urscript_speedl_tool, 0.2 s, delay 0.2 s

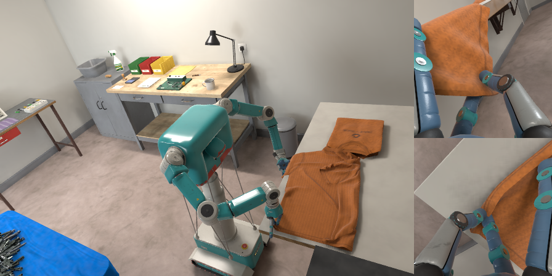R 55 1181 969, 0 100 0, 91 0 -42, 0, tips 0 -3 123, 80 0 120, 0 6 128, -85 0 118. L 195 1277 1408, 0 -4 -100, -97 -26 1, 0, tips 0 3 124, 86 0 117, 0 -7 128, -79 0 120. Base. Camera 2000, -13 54 83, 97 23 0

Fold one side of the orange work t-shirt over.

speedl(in_tool([0.001, -0.006, -0.012, 0.00, 0.00, 0.00]), a=5) # right
rq_move(255) # right
set_thumb([0.000, 0.000, 0.000]) # right
set_index([-0.014, 0.000, 0.008]) # right
set_middle([0.000, 0.000, 0.000]) # right
set_ring([0.000, 0.000, 0.000]) # right
speedl(in_tool([0.029, 0.061, -0.025, -0.02, -0.15, -0.57]), a=5) # left
rq_move(255) # left
set_thumb([0.000, 0.000, 0.000]) # left
set_index([0.000, 0.000, 0.000]) # left
set_middle([0.000, 0.000, 0.000]) # left
set_ring([0.000, 0.000, 0.000]) # left
set_base([0.000, 0.000, 0.00])
